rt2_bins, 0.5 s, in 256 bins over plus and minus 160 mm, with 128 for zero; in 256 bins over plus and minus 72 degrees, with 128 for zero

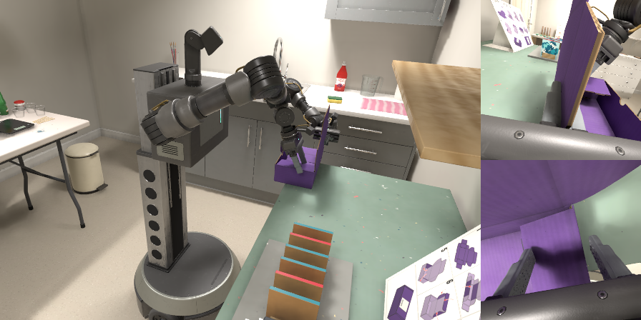R 508 14 941, 44 2 -90, 0 -100 -2, 72. L 561 202 978, 1 -100 3, -100 -1 -1, 3. Base. Camera 651 -1079 1491, -30 84 -45, 93 36 5

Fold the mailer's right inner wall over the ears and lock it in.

0 127 117 95 125 130 128 196 128 128 128 128 128 128 255 128 128 128
